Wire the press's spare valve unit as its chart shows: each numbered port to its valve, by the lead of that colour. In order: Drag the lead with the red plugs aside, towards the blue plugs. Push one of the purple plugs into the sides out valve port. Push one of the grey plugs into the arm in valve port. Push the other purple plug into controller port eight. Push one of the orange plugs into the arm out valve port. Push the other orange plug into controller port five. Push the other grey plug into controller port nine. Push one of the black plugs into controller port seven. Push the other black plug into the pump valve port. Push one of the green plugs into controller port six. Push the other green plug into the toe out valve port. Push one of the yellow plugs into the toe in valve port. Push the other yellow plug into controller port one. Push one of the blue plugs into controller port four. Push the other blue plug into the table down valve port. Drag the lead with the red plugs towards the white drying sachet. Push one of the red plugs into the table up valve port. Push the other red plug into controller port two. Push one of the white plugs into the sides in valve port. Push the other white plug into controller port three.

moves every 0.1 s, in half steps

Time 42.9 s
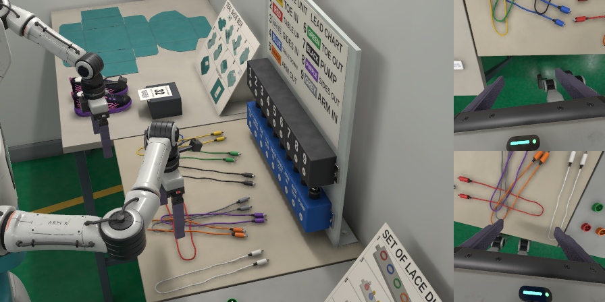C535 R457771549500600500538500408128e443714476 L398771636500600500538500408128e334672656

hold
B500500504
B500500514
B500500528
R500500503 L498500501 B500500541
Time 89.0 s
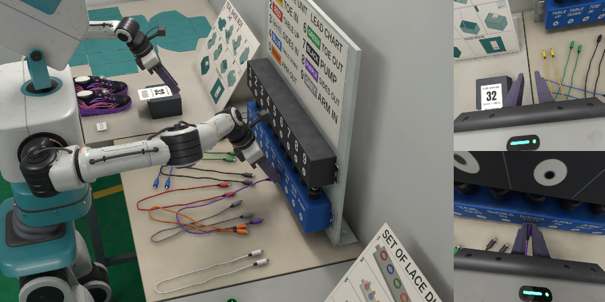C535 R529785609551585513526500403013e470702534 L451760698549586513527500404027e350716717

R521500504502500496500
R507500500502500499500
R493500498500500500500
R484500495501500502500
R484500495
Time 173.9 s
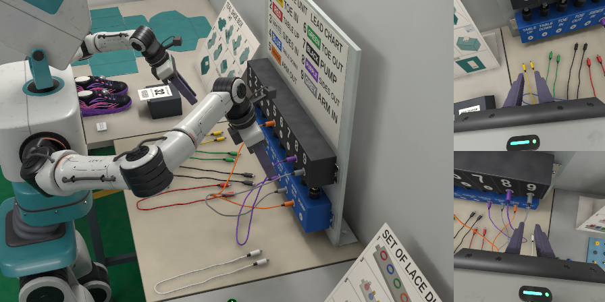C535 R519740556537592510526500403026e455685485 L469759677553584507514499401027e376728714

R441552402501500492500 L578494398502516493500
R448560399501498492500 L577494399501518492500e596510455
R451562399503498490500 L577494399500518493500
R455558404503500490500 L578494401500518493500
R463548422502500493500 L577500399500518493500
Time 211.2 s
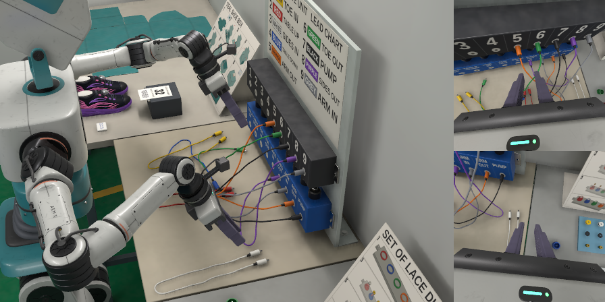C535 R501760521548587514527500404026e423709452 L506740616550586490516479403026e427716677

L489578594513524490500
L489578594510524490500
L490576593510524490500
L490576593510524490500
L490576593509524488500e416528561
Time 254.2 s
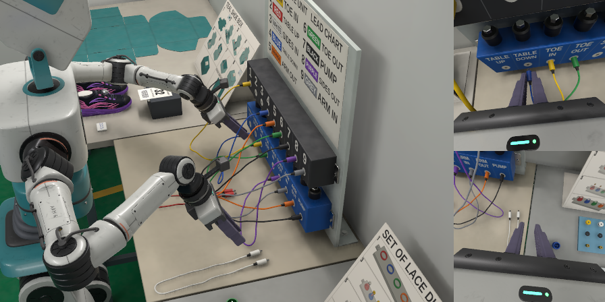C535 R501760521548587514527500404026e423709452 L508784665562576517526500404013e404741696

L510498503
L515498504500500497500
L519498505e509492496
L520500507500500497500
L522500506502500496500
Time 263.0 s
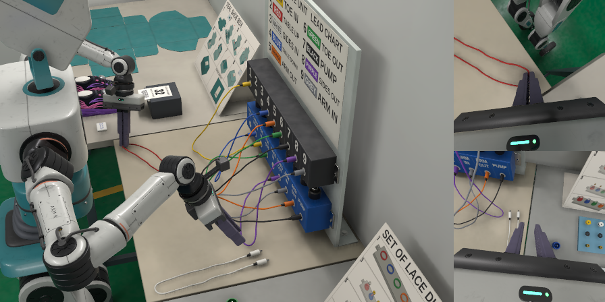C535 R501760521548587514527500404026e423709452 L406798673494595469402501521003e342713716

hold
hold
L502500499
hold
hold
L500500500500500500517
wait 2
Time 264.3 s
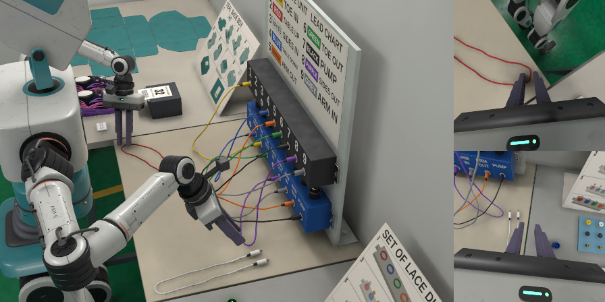C535 R501760521548587514527500404026e423709453 L406798673494595469402501521020e341713716

L502468499500500500504
L510438493498496501506
L534438469491482502500
L565452443482466503500
L589472425477454503500
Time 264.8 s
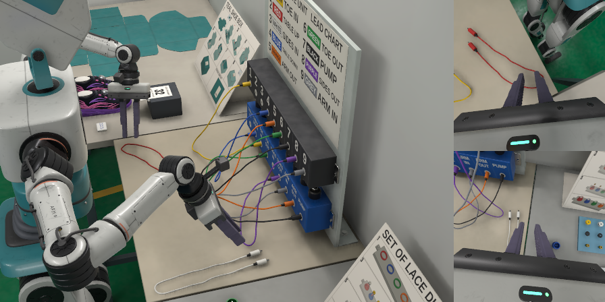C535 R501760521548587514527500404026e423709452 L417785665499592461400500503026e345714716

L601486418474448499500e562516508
L604490416475446497500
L607490416474444492500
L604496419476446491500
L594504429479452489500
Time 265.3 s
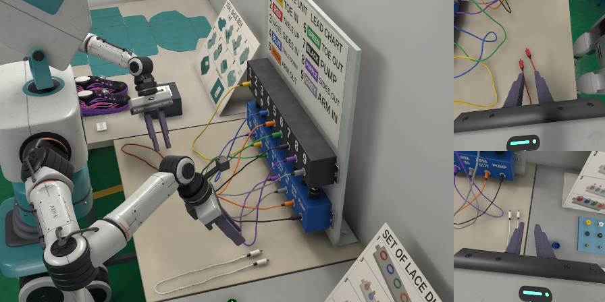C535 R501760521548587514527500404026e423709453 L445783642527580447411500454026e362719717

L562524453486468491500
L529542478491484494500
L511530494
L502512499
L500502500502498499500
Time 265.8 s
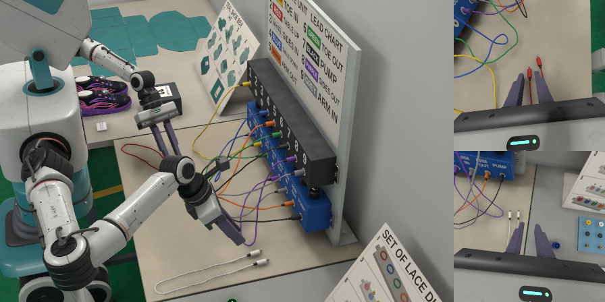C535 R501760521548587514527500404026e423709453 L452789638536576446417500444026e367724716

hold
hold
L507518492500508500500
L514536482500516500500
L514540479500512500500
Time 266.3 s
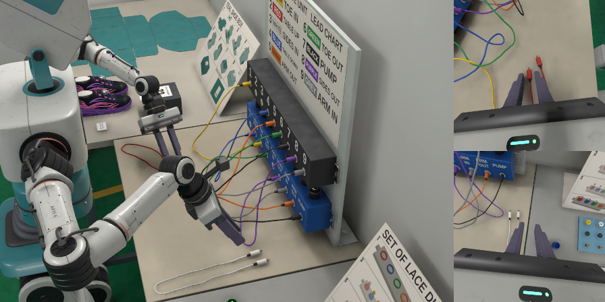C535 R501760521548587514527500404026e423709452 L453793636533576444414500449026e371726716

L511536484
L506522491
L502508496500500500474
L500502497
hold
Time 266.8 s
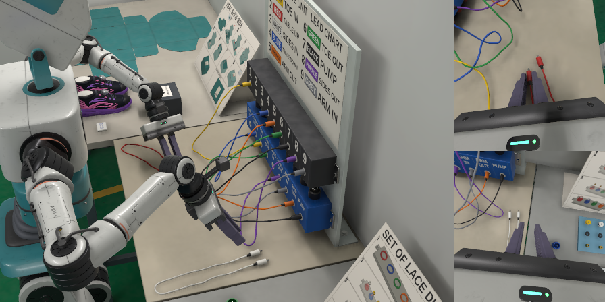C535 R501760521548587514527500404026e423709453 L455798633532576444413500450014e374729714

hold
hold
hold
L501468502500498500500e498482504
L506434508500492500500e493468508
L526420528500472500500
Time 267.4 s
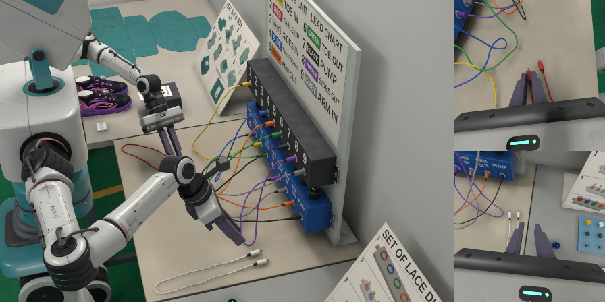C535 R501760521548587514527500404026e423709453 L456791634534576445415500448012e373726715

L549422551500448500500
L563428570500430500500
L570436582498420501500
L573442586500414500500
L569454584500412500500
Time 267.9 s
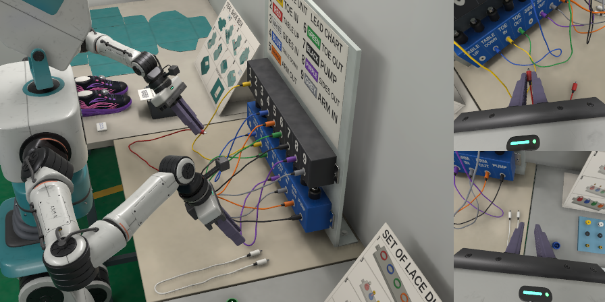C535 R501760521548587514527500404026e423709453 L472772653560577477464500407012e373720716

L553488570500414500500
L544524555500418500500e579522472
L555542539502440499500e580526467
L573544527502468499500e569526465
L580536522500488500500e551520471
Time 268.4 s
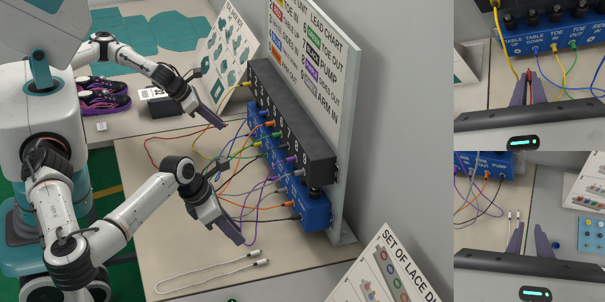C535 R501760521548587514527500404026e423709453 L488776668563576516525500403012e392725709

L574526522e540508477
L563522527500500500500
L553522533
L529524538
L509524538
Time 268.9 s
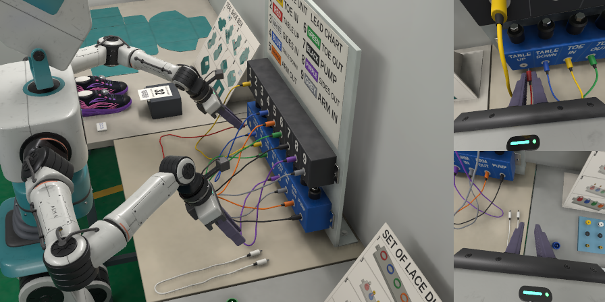C535 R501760521548587514527500404026e423709452 L504783676562576517527500404012e399727705

L499514526
L499504508
hold
L500502500
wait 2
L506500501500500497500
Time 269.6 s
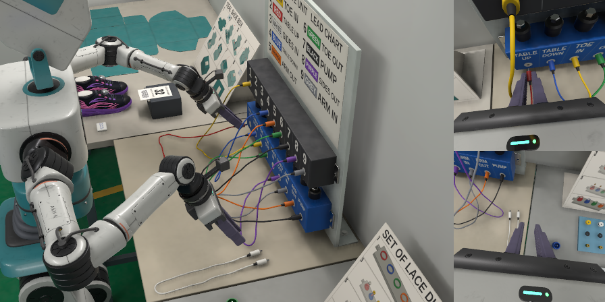C535 R501760521548587514527500404026e423709452 L504785680562576517527500404012e397728706

L511498502501500494500
L515498504501500494500
L518500504
L519500505500500497500
L522498506501500494500
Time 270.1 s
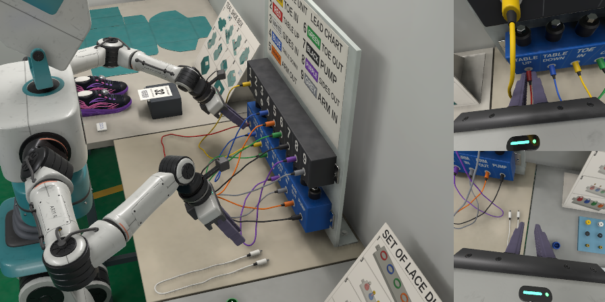C535 R501760521548587514527500404026e423709453 L507785681565574517527499404012e398729705

L526498508
L529498508502500493500
L529496508
L523496507
hold
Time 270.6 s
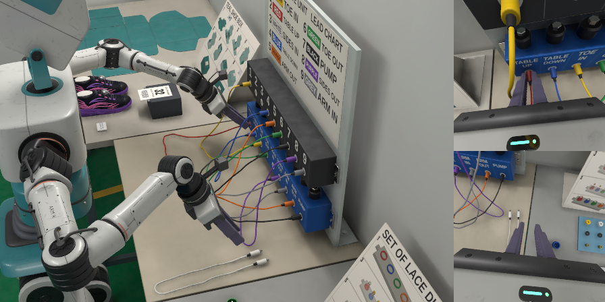C535 R500760521548586514527500404026e423709452 L509785681565574518527500404012e399729704

hold
L510498503500500497500
L497498500500500500500
L494498499
hold
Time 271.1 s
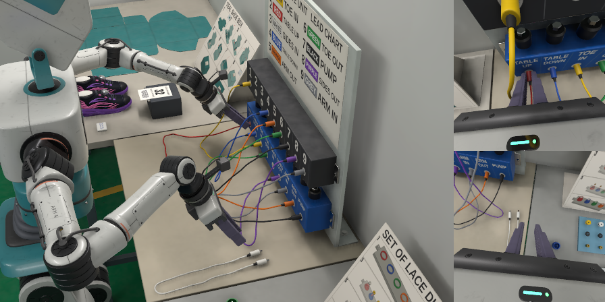C535 R501760521548587514527500404026e423709452 L509785681565574518527500404012e399729705

hold
hold
L496498498500500500514
hold
hold
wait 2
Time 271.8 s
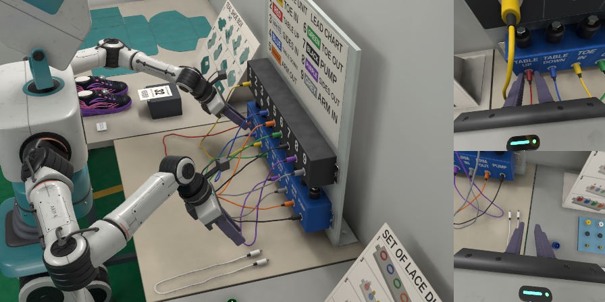C535 R501760521548587514527500404026e423709453 L508785681565574518527500404026e398729705

hold
hold
hold
L478482494e488484511
L453466488
L425464481
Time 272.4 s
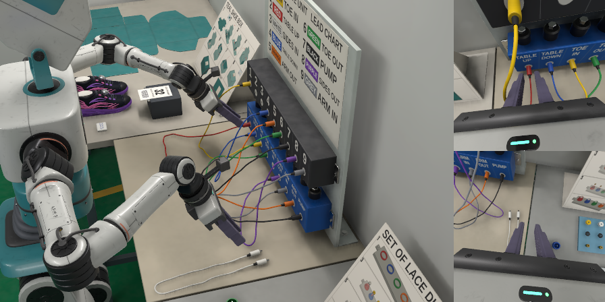C535 R501760521548587514527500404026e423709453 L501780679565574518527500404026e395727707

L405472477
L392478474500502503500
L393478468498508504500
L413474458499528508500e437468526
L433474445500552513500
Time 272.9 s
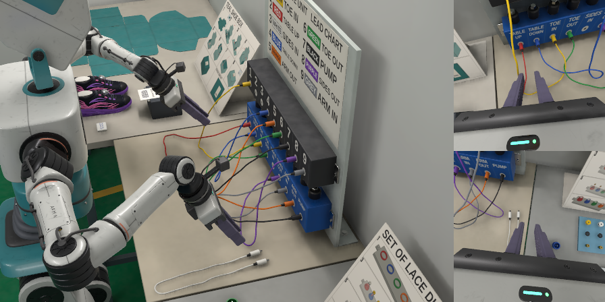C535 R501760521548587514527500404026e423709452 L475772669564576508512500401026e378722715

L449492426501568517500
L454512409502578519500
L453522402505580519500
L451526402506580518500
L449526403511578517500
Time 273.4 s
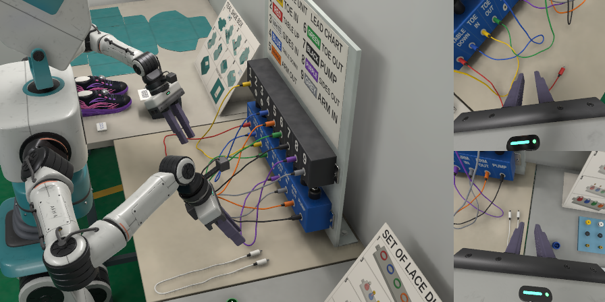C535 R501760521548587514527500404026e423709452 L462777644541586471442500418026e377719715

L450526408512578513500
L452530414514576512500
L456538423513570510500e576508465
L471546449509546506500e551510474
L487548480504520502500
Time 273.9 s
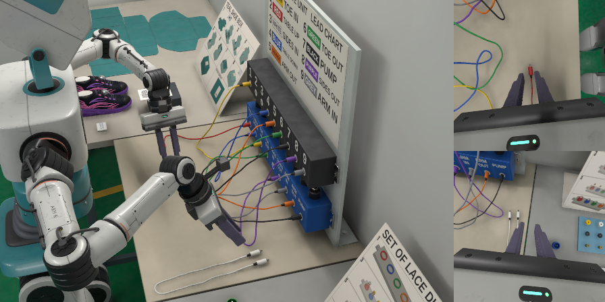C535 R501760521548587514527500404026e423709453 L451787625514593465407500464026e395722708

L495530496
L499510498
hold
hold
L504518495
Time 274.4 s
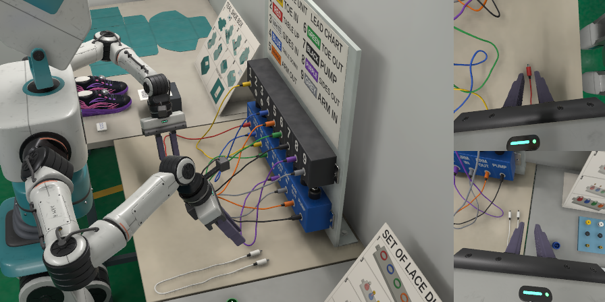C535 R501760521548587514527500404026e423709452 L451790624514592465407500464026e396724708

L506538488500502500500
L506544485
L505536486500502500500
L504522492
L503510498499500498474
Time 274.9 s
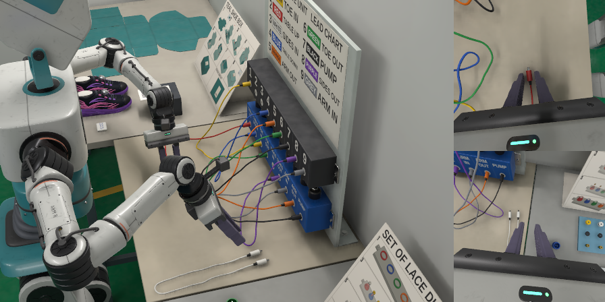C535 R501760521548587514527500404026e423709452 L453799621513592464406500466026e399729705

hold
hold
hold
L500500500
hold
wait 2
